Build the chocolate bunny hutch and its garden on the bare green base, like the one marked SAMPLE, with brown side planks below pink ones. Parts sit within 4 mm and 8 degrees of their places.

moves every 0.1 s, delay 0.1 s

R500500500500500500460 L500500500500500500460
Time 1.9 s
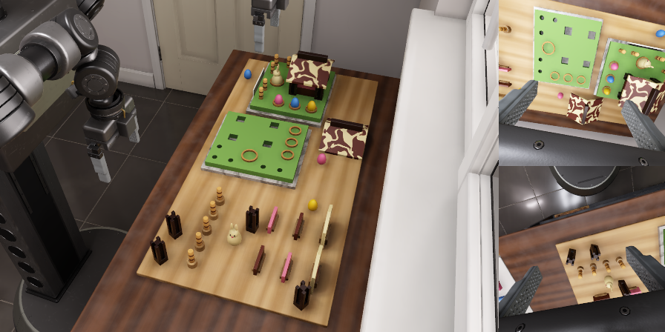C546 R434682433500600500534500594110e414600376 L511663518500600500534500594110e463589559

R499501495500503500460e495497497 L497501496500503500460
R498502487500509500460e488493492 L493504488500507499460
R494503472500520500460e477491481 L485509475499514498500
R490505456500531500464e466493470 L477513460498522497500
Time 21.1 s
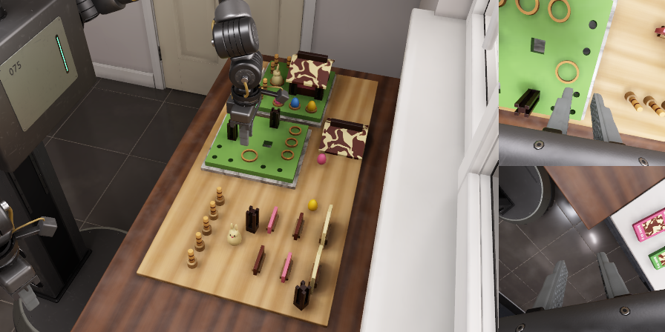C546 R400698364500600500577500436040e349621333 L497716480500600500472500404025e485626539

L467513438
L467515439
L470517445e484513445
L474519452
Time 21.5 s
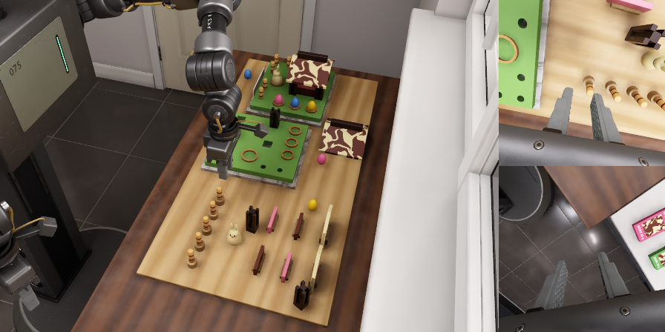C546 R400698364500600500577500436040e349621333 L484721456500600500471500404025e482630516

L483517467500501500500
L490514481
L497508493
L499504499499500500500
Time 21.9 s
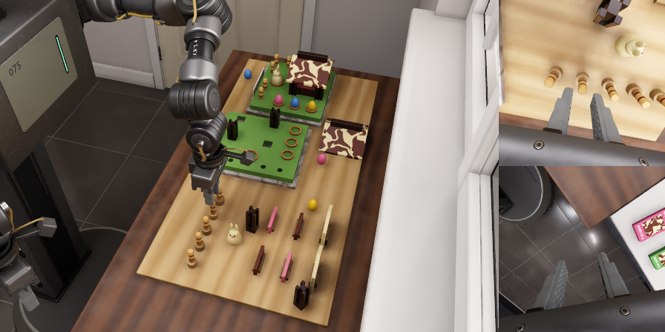C546 R400698364500600500577500436040e349621333 L478727444500600501470501405025e476635501

L500500501
hold
hold
L500500500
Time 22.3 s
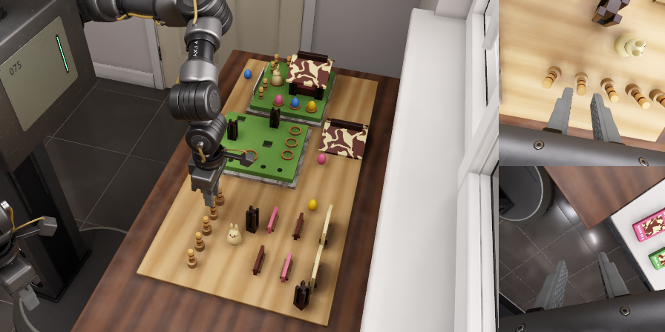C546 R400698364500600500577500436040e349621333 L478727444500600500470500405025e476636501

L500501500
L501504501
L501509501
L501515501
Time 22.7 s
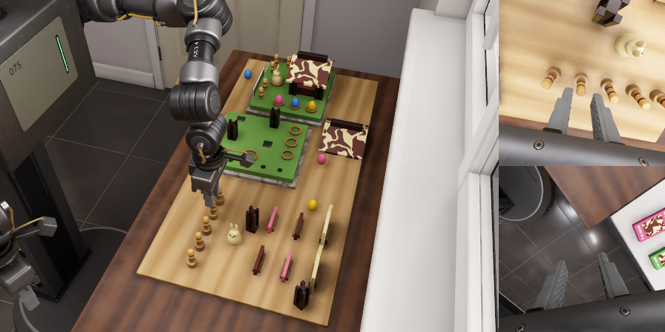C546 R400698364500600500577500436040e349621333 L478728444500600500470500405025e476636501

L500519500
L500517500
L500512500500500500487
L500506500
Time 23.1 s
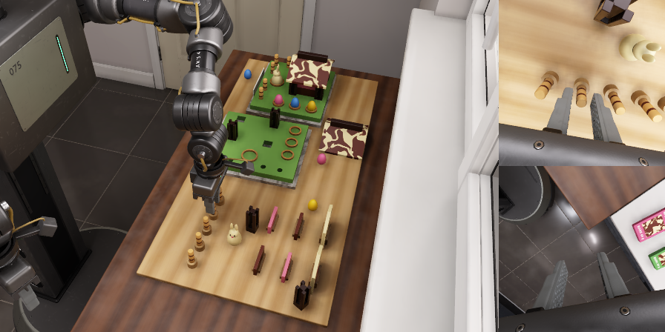C546 R400698364500600500577500436040e349621333 L478735444500600500470500405025e477641500

hold
hold
L500497501
L500486501
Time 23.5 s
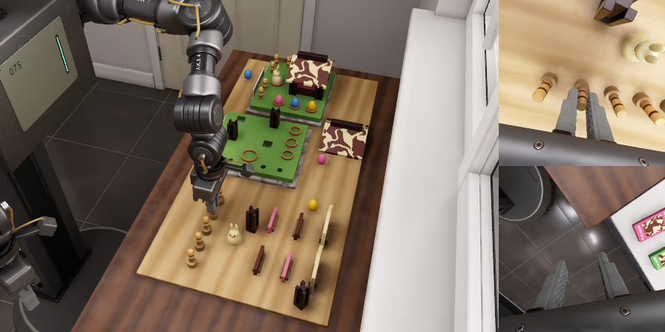C546 R400698364500600500577500436040e349621333 L478736444500600500470500405012e477642500

L502472502
L509461506
L518458514
L532463526500499500500
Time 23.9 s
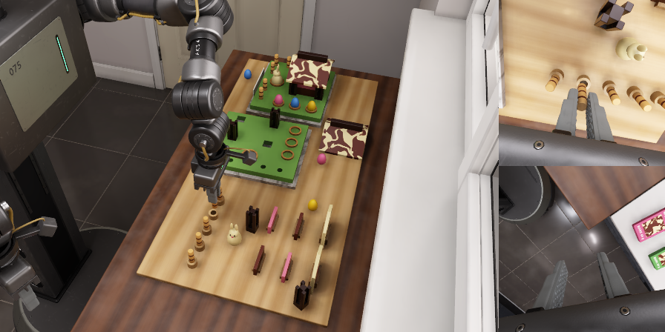C546 R400698364500600500577500436040e349621333 L480725446500600500470500405012e477636502

L545471536
L553484541500499500500e510487534
L556493543e509492531
L556503543500499500500
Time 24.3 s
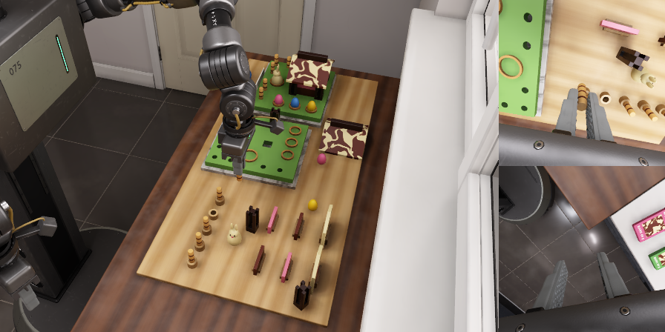C546 R400698364500600500577500436040e349621333 L497715459500600500471500404012e480628514

L553511541
L546521536
L536527528
L522527517
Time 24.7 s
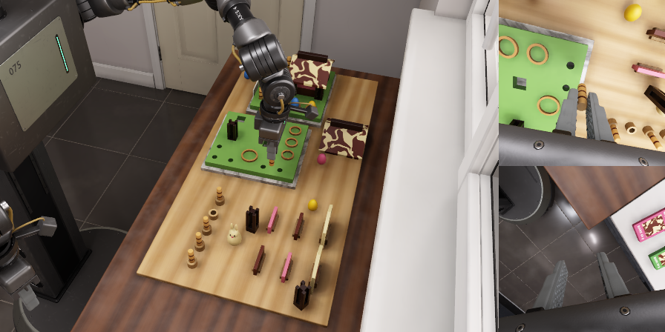C546 R400698364500600500577500436040e349621333 L516720474499600500472500404012e483630523

L510521508500499499500
L502511502
hold
hold
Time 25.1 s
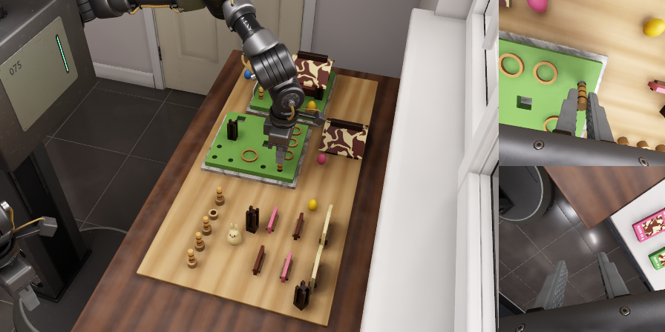C546 R400698364500600500577500436040e349621333 L521727477500600500472500404012e485636524

hold
hold
L501502500
L501505500501500501500
L501509500
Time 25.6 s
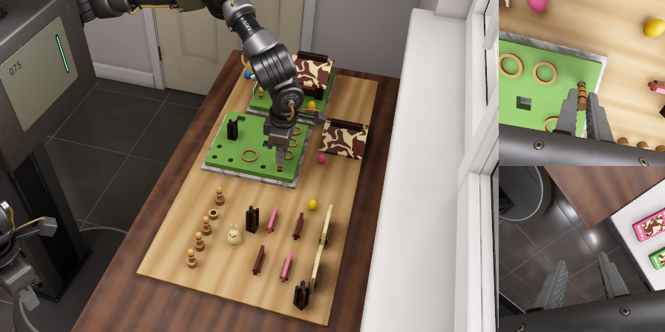C546 R400698364500600500577500436040e349621333 L521728477500600500473500404012e485636524

L500511500
L500512500
L500510500
L500506500
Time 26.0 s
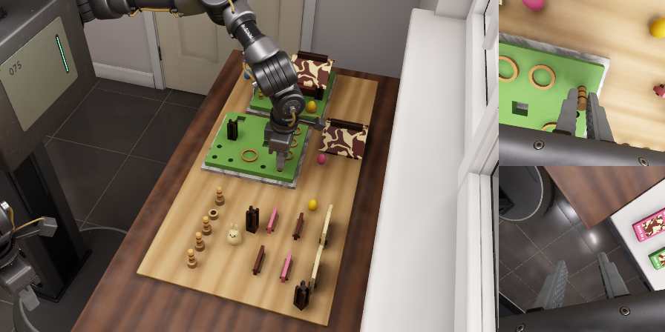C546 R400698364500600500577500436040e349621333 L521732477499600501473500404012e485639522

hold
hold
L499500500500500500512
hold
hold
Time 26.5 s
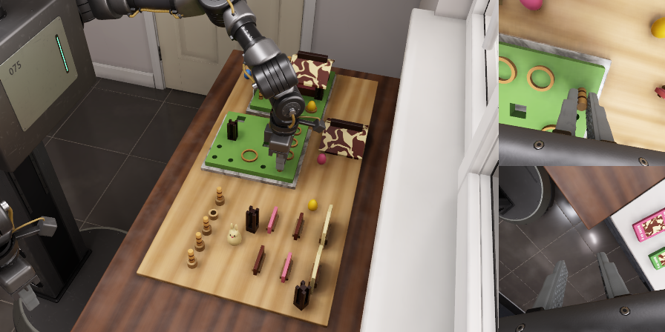C546 R400698364500600500577500436040e349621333 L521733477499600501473500404018e485640522

hold
L500498500
L500488500
L499476499
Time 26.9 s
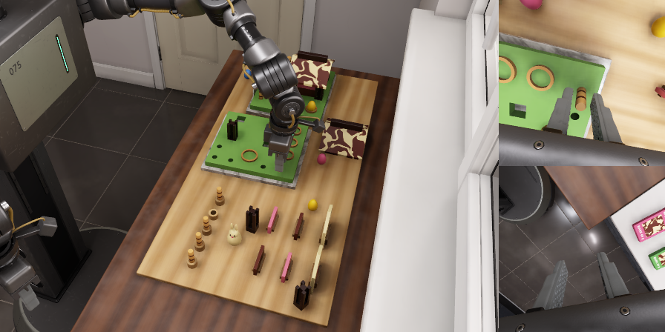C546 R400698364500600500577500436040e349621333 L521733477499600501473500404024e485640522

L493467494
L484465486
L471471473500501500500
L461479462
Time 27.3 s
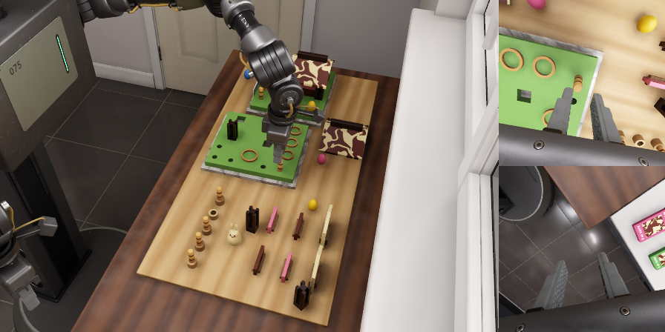C546 R400698364500600500577500436040e349621333 L518722475499600500473500404024e484633522

L454488456500501500500e489489475
L453494455
L452500455
L452505455500501500500
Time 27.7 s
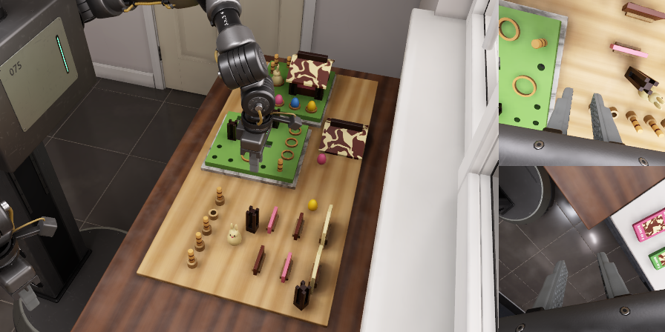C546 R400698364500600500577500436040e349621333 L502716459500600501471501404024e480628514

L452511455
L454514456
L460518461
L467520469
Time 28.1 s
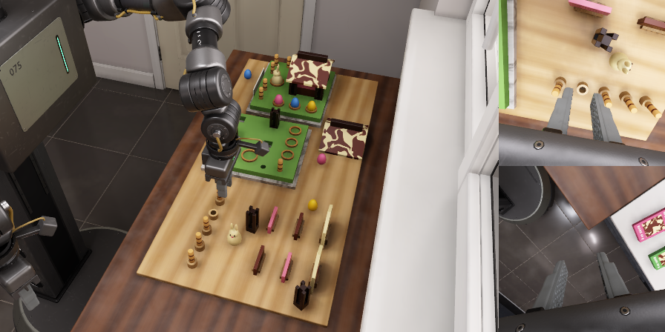C546 R400698364500600500577500436040e349621333 L484719442500600501471501404024e474631499

L479519481499501500500
L490515491
L497509498
L500504500
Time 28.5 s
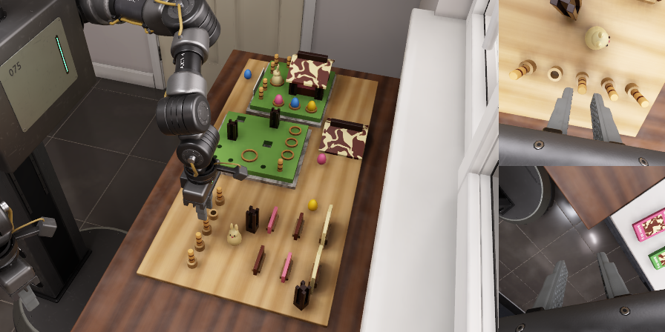C546 R400698364500600500577500436040e349621333 L474726433500600500470500405024e470637491

hold
hold
hold
L501503501
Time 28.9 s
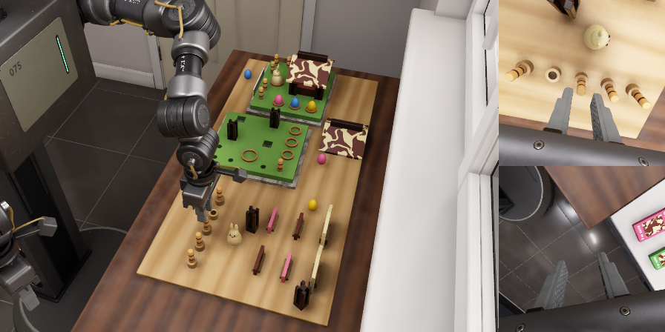C546 R400698364500600500577500436040e349621333 L474728433500600500470500405024e470638490

L501508501
L501516501
L501519500
L500518500
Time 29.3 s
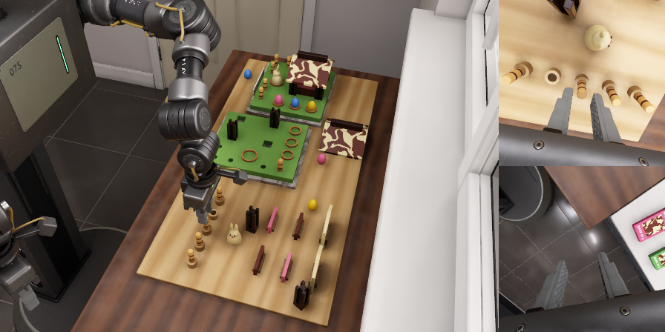C546 R400698364500600500577500436040e349621333 L475730433500600500470500405024e470640490

L500511500500500500487
L500506500
hold
hold
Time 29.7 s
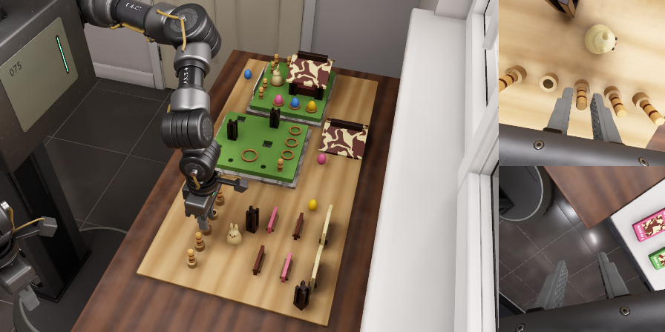C546 R400698364500600500577500436040e349621333 L475736433500600500470500405023e470644490

L500497500
L500486500
L501473502
L507462510e504470513
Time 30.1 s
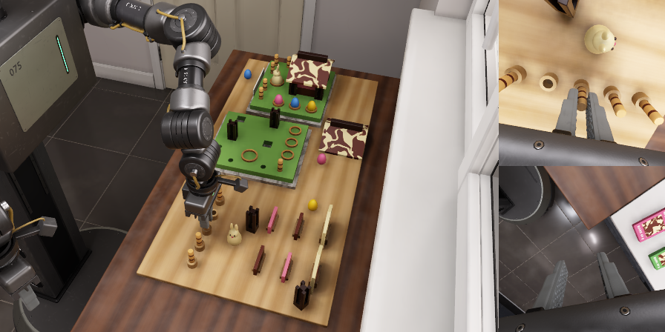C546 R400698364500600500577500436040e349621333 L475734433500600500470500405012e470643490

L514460521500499500500
L527466537
L536477549e520475547
L543488557e520479551
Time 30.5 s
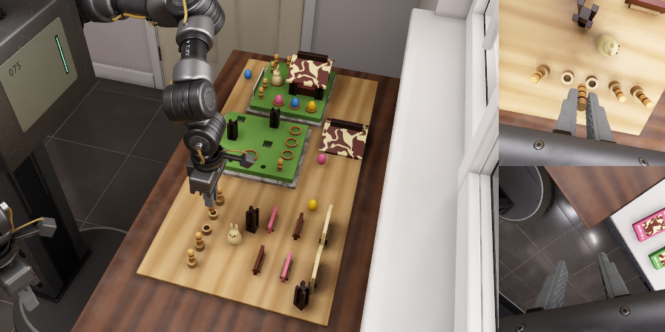C546 R400698364500600500577500436040e349621333 L480720440500600500471500404012e473632498

L544496559500499501500e518485551
L542504559
L542509557500499500500
L538517552e515515542
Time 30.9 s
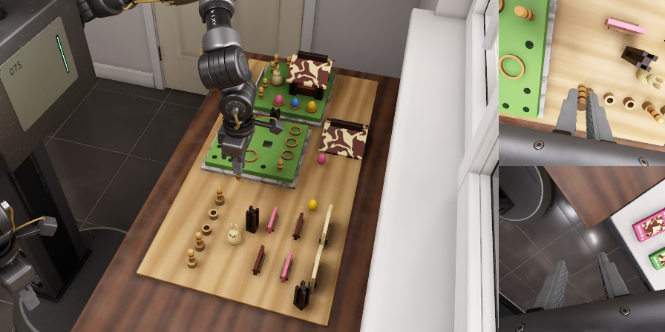C546 R400698364500600500577500436040e349621333 L496717462500600500471500404012e481626517

L532521543500499500500e511516532
L521521529e507514520
L511517516e504511509
L503509505
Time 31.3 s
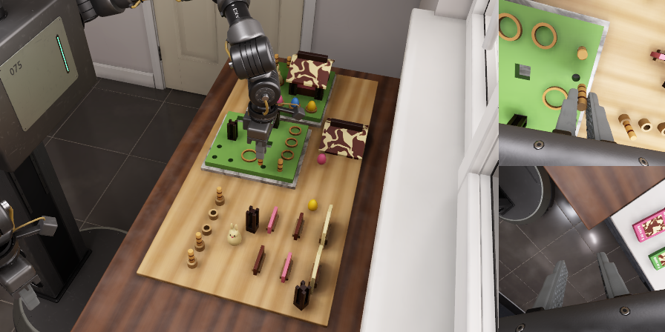C546 R401698364500600500577500436040e349621333 L509725479499600500472499404012e485631531

hold
L500500499
L500500500
hold
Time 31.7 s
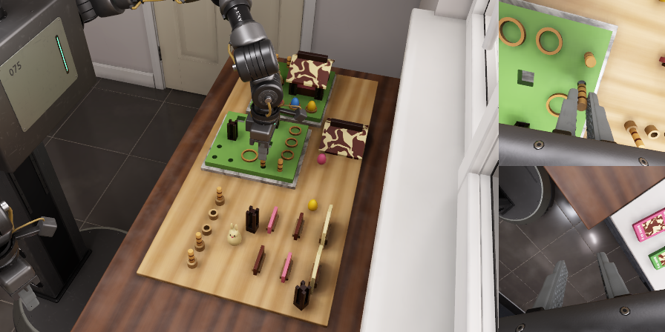C546 R400698364500600500577500436040e349621333 L510727480500600500472500404012e486633532

L500501500
L501504500
L501507500
L501510500
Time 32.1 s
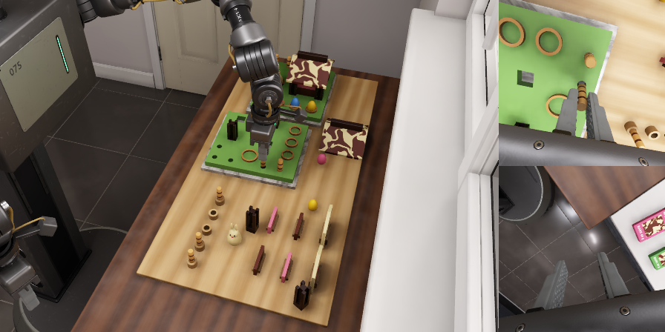C546 R400698364500600500577500436040e349621333 L510728480500600500472500404012e486633532

L500511500
L500511500
L500509500
hold
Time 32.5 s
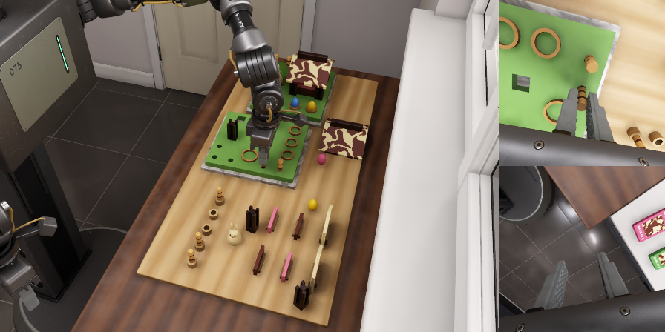C546 R400698364500600500577500436040e349621333 L510732480499600500472500404012e486636531

hold
hold
L500500500501500500512
hold
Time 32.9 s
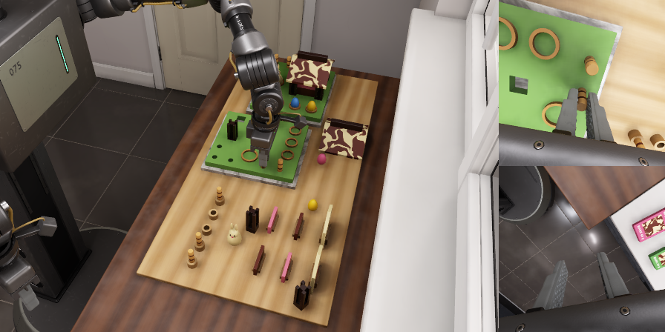C546 R400698364500600500577500436040e349621333 L510733480500600500472500404012e486637531

hold
hold
L500494501
L500482501
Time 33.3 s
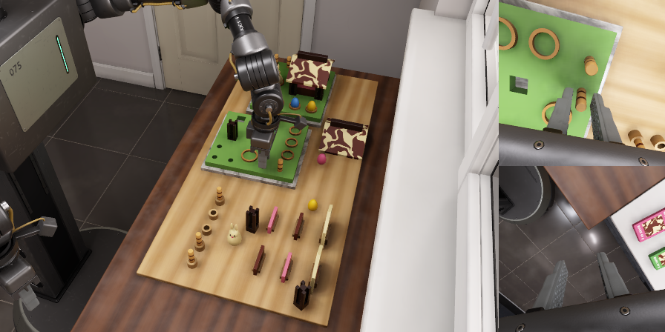C546 R400698364500600500577500436040e349621333 L510733480500600501472501404024e486637530

L496472497
L489470491
L478476481500501500500
L466484470
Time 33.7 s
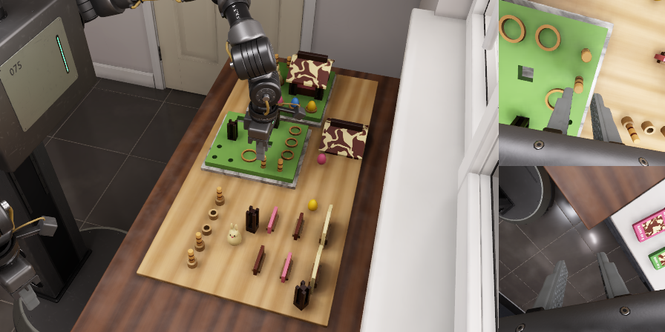C546 R400698364500600500577500436040e349621333 L508723478500600501472501404024e485631531

L457494463500501500500
L453503460500501500500
L456509463
L462513468500501500500e493507471
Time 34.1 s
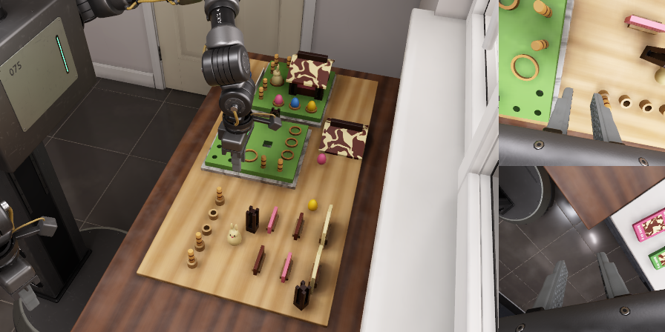C546 R400698364500600500577500436040e349621333 L492722464500600501471501404024e483629522

L473514477e494508477
L483514486e497509486
L493510494e499506494
L498505498
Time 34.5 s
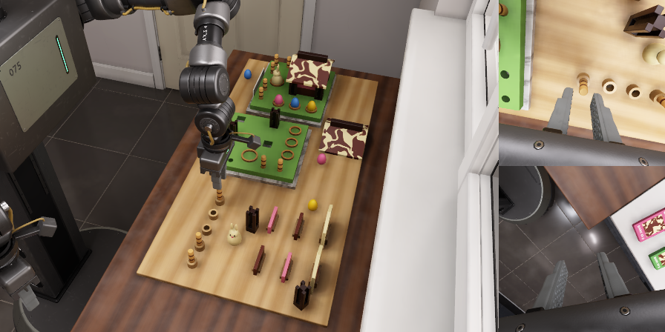C546 R400698364500600500577500436040e349621333 L482727456500600501470501404024e481633512

hold
hold
L500500501
L500501501
L500504501
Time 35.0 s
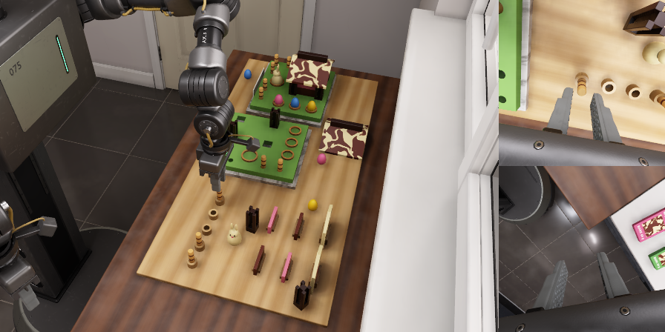C546 R400698364500600500577500436040e349621333 L482727456500600501470501404024e481633512

L500509500
L500515500
L500519500
L500517500
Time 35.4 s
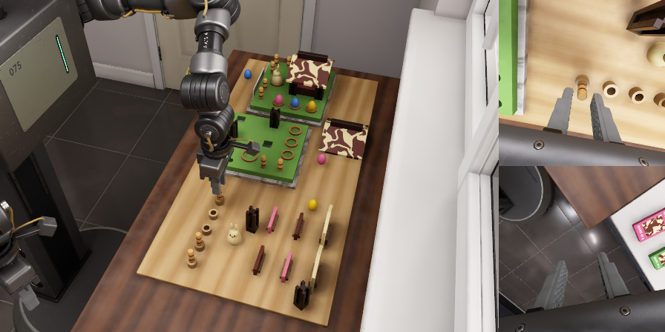C546 R400698364500600500577500436040e349621333 L482732456500600501470501404024e481636511

L500512500499501500487
hold
L500502501
hold
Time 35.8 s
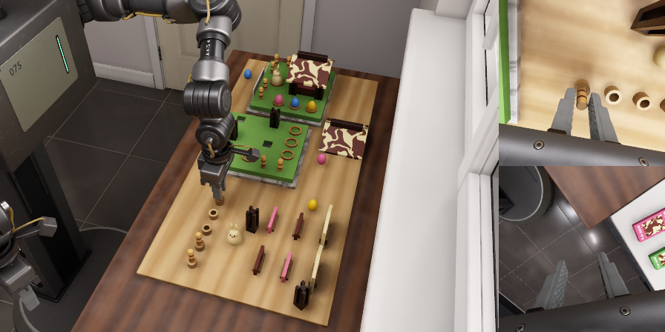C546 R400698364500600500577500436040e349621333 L482736456500600500470500405013e481639511

L500498500
L500487500
L500474502
L500465512500499500500
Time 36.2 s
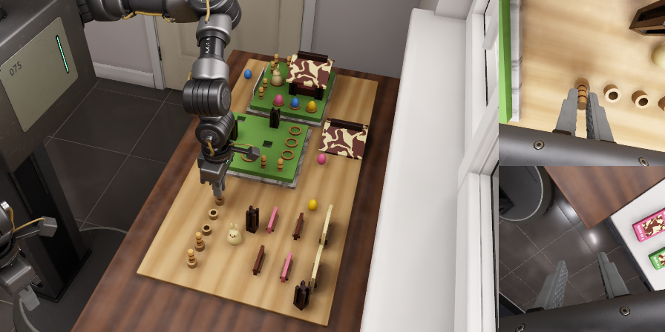C546 R400698364500600500577500436040e349621333 L482733456500600500470500405012e481638511

L499466526
L498473546
L498481560
L498492570500499501500e508488565
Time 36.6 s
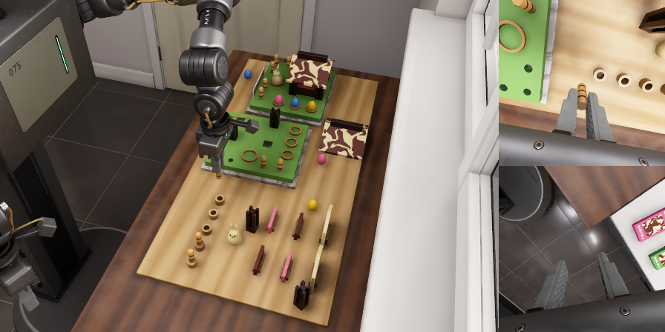C546 R400698364500600500577500436040e349621333 L481721468500600500470500404012e483630522

L498500569
L497510563501499501500
L498516552501499500500
L498519534
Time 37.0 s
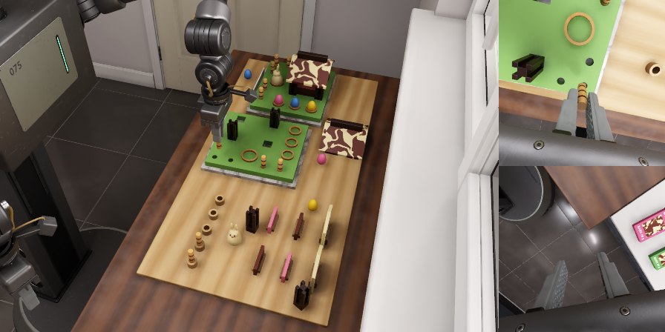C546 R400698364500600500577500436040e349621333 L480722493500600500472500404012e485627546

L499516517
L500510506
hold
hold
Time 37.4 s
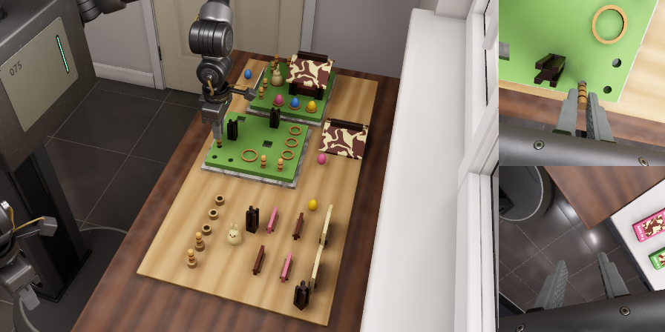C546 R400698364500600500577500436040e349621333 L480727500500600500472500404012e486632554

hold
L500500500
L500502500
L500505500
L500508500
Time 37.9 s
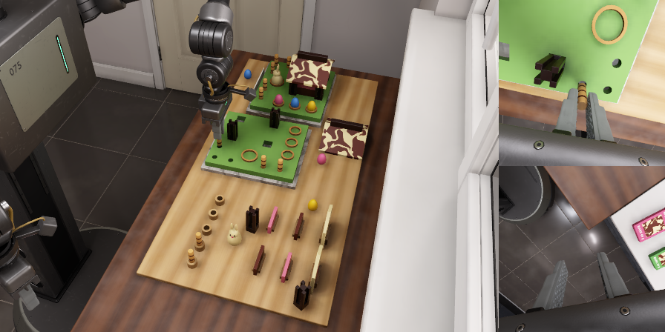C546 R400698364500600500577500436040e349621333 L480727500500600500472500404012e486632554

L500510500
L500510500
L500511500
L500508500
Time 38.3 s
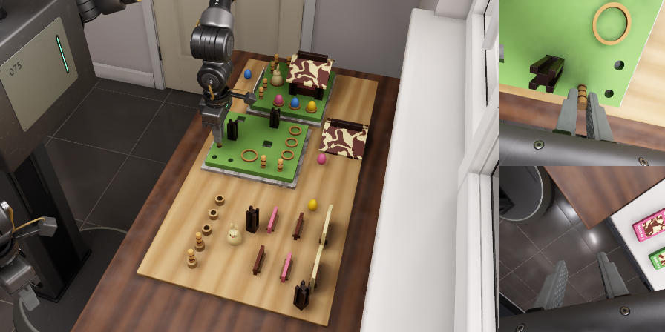C546 R400698364500600500577500436040e349621333 L480731500500600500472500404012e487635554

hold
hold
L499501500500500500512
hold
hold
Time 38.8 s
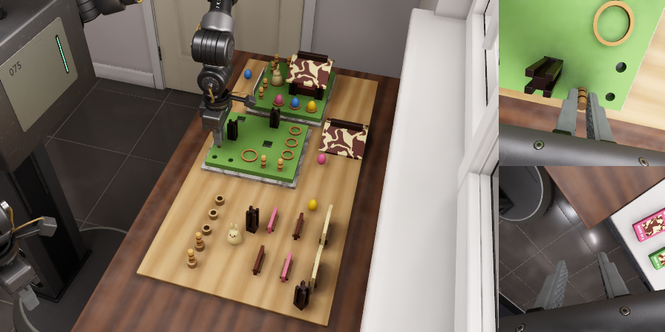C546 R400698364500600500577500436040e349621333 L480733500500600500472500404012e487636553

hold
L500498500
L500488500
L501475502500500500514
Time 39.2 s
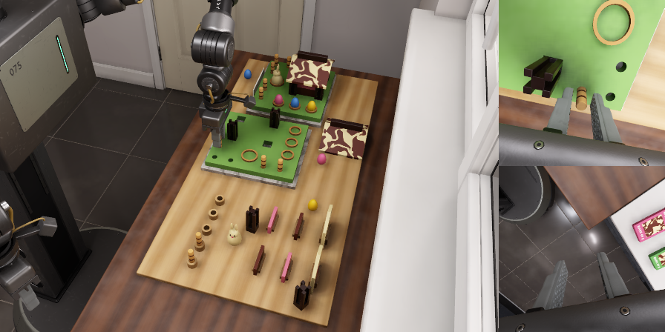C546 R400698364500600500577500436040e349621333 L480733500500600500472500404024e487636553

L502465509
L504463519e490472524
L508469536e487476540
L512477552
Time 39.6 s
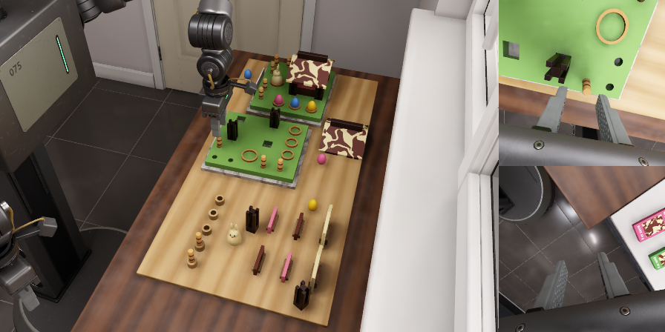C546 R400698364500600500577500436040e349621333 L481722503500600500472500404038e485628558

L514489562
L515496566
L515502565500501500500
L515505565e474511556
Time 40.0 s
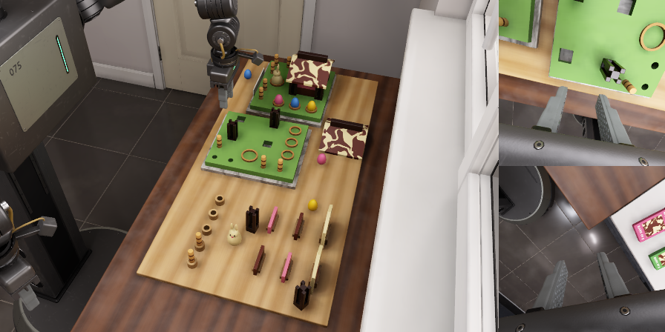C546 R400698364500600500577500436040e349621333 L486716524500600500472500404038e478626581

L514508564e473513550
L514511564e472515547
L514514564e472517542
L515516564
